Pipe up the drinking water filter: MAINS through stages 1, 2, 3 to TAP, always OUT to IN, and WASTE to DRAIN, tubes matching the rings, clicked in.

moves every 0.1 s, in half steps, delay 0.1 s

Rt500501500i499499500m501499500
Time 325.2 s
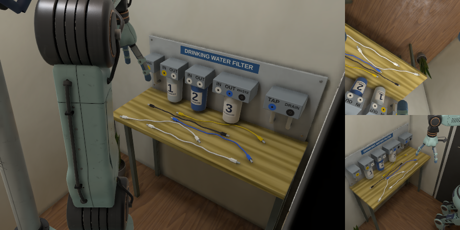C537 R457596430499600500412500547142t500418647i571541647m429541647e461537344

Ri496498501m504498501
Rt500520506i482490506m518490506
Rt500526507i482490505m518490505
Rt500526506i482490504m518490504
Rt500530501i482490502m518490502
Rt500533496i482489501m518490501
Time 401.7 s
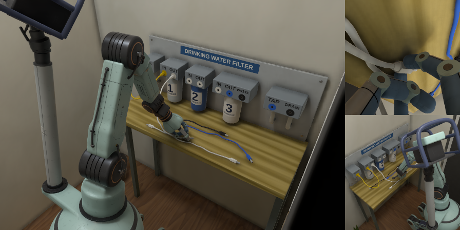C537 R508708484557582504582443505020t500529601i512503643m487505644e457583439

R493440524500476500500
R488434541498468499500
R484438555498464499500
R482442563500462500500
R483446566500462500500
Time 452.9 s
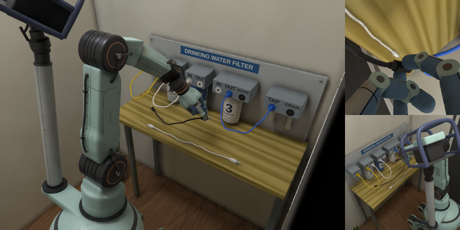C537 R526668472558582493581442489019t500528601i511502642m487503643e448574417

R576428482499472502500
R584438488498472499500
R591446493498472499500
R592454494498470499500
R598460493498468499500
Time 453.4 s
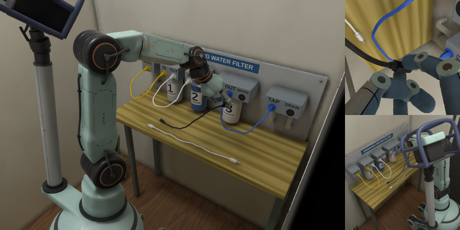C537 R548650468556582508582443511019t500528601i511502642m487503643e444573415

R599464494500468497500
R599470494500468497500
R601474492498468499500
R602484486498468499500
R603494482500466497500
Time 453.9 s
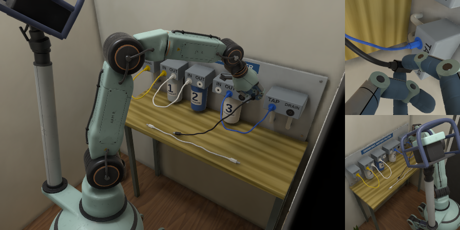C537 R575642467551582525574443535019t500528601i511502642m487503643e460578422

R596516472501466498500
R582540463500466500500
R559566461498464499500
R536584469500464497500
R520586482501468498500
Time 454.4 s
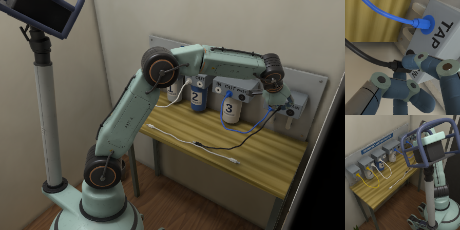C537 R597652459541582540559443557018t500528601i511502642m487503643e485588422

R513576495500474500500
R509552504500482500500
R507530507500488500500
R502514504
hold
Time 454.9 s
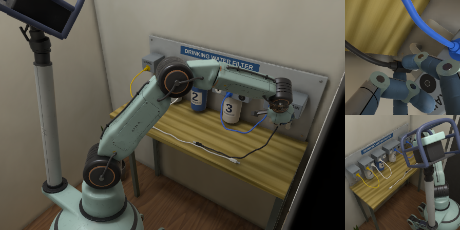C537 R600667459532582547547443567019t500528601i511502642m487503643e495596420

hold
hold
R510490502496500502500
R521478505491498506500
R525476503490498508500
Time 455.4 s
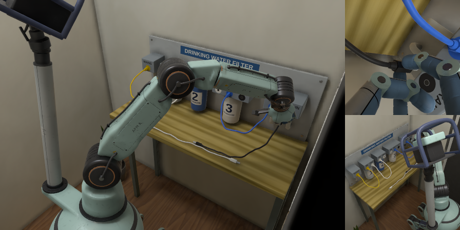C537 R601665459531583546547445568018t500528601i511502642m487503643e496597421

R525478503490500508500
R520482507492500504500
R516488509493500503500
R512494511
R511500512500500500500
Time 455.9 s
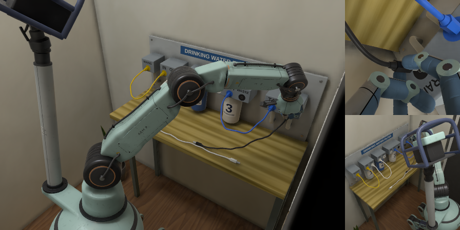C537 R606661461527588539550453573019t500528601i511502642m487503643e504604422

R510500514
R510500514
hold
hold
hold
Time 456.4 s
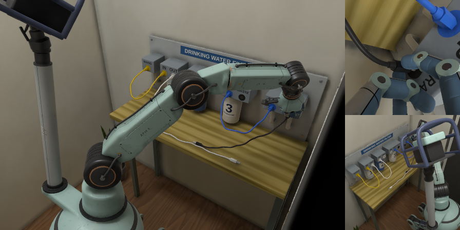C537 R608661463527588539550453573018t500528601i511501642m487502643e507608423

R504500505
R508498510
R508500513
R506500512
hold
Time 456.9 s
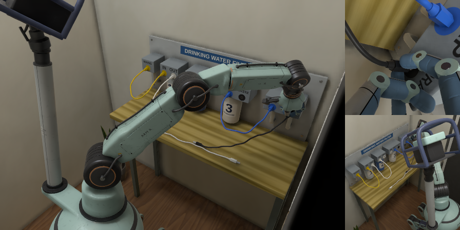C537 R609660465527588539550453573018t500528601i511499642m487499642e508609423

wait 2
Rt500500498i495502498m506501497
Ri507504499m493504499
hold
Ri507504499m493505499
Rt500500501i507507503m495507502
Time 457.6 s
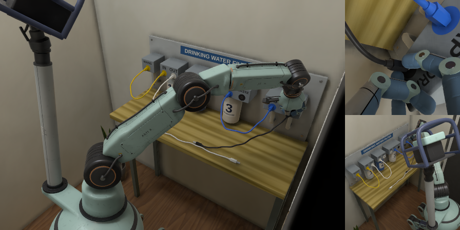C537 R610660466527588539549453573023t500528599i515501641m483502641e508610424

Ri502506504m500506504
Rt500500502i498504504m506505503
Rt500500502i498502503m511505502
Ri495502502m512506501
Ri495502502m509508501
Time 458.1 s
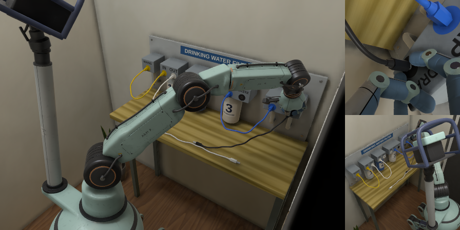C537 R610660465527588539550452573027t500528601i518508645m485507644e508610423

Ri496502502m501509503
Ri498502501m493509502
Ri502501499m490506501
R497502498504498498500i505500498m491502499
R490506483510500492500
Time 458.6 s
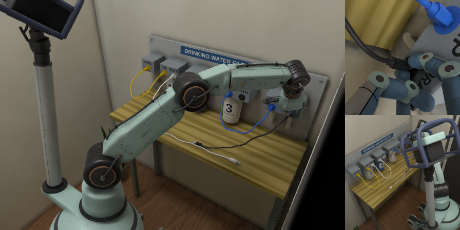C537 R609660465527588539550452573024t500528602i514509647m487508645e508610423

R481506472515500489500i502499500m497499501
R477504467515502489500i499500501m501499501
R483504476510502492500
Rm502500500
hold
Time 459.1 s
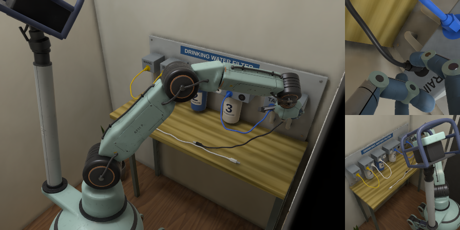C537 R606661459534580549546440566029t500528602i517509646m482509646e499599420

hold
R498500499i500501500
hold
hold
R500500500503500500500
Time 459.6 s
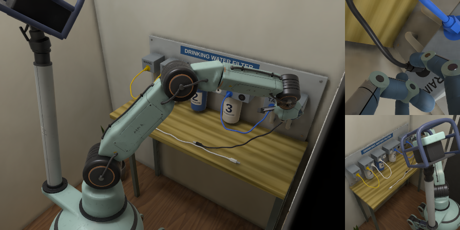C537 R605662459534580549546440566029t500528602i517510646m483509646e499598420

hold
R498500499
hold
hold
Ri493496501m508496501
hold
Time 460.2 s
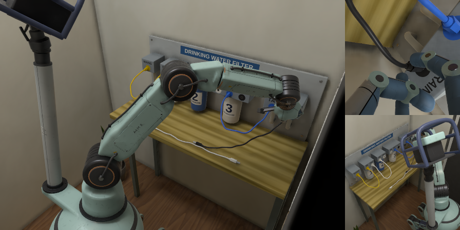C537 R605661459535580550546439565029t500528602i517510646m483509646e498598419

Ri492496500m508496500
Ri494497499m506497499
Ri494496498
Ri491495497m507497499
Ri488494495m510496497
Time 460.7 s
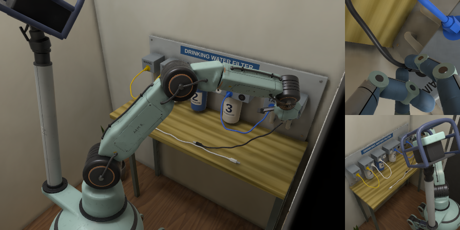C537 R605661459535580550546439565018t500528602i510506648m490505647e498598419

Rt500500499i486494494m512495496
Rt500500497i485494491m514496493
R500502500t500500498m515497492
Ri485497492m514499493
hold
R500500500
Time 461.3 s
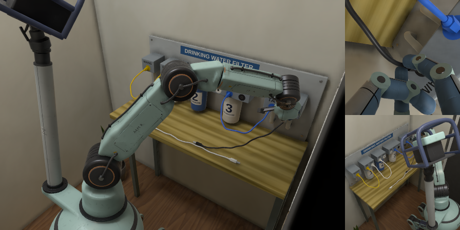C537 R605661459535579550545439565016t500528600i509504648m491504648e498598419

R505498506
R510496514
R512494518
R512496521
R512496521i496508500m504509500
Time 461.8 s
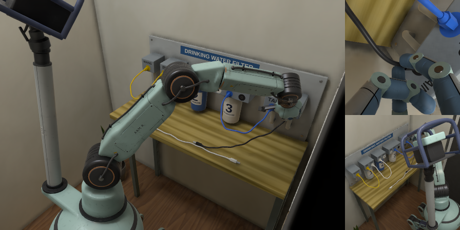C537 R607661461534580549546440565015t500528600i509498646m491498646e500600420

R513498519t500500499i496513500m504513500
R513498519i498515501m502514501
R509500516i498515502m502514502
R501502506t500500501i498515503m501515504
R493502495501500498500t500500502i498515504m502514504
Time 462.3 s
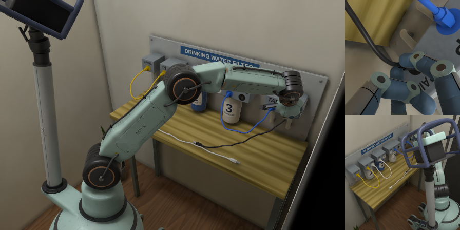C537 R608660462534580549546440566017t500528599i510498645m489498645e501601421

R491504489
R491502489t500500502i496501500m506502499
R495502494i494496498m510498496
R497500498i492490495m514493493
Rt500500498i491489493
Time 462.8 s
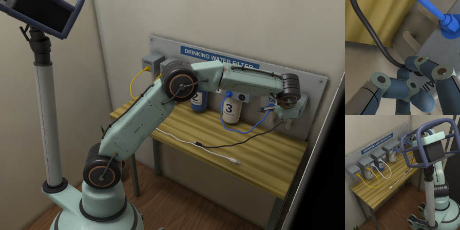C537 R606661460534580550545440566019t500528602i509507648m489508649e499599420

Ri491488492m513494493
Ri506500499m496504499
Ri508503500m494506500
Ri507505499m494506499
Rt500500501i508508501m492505500
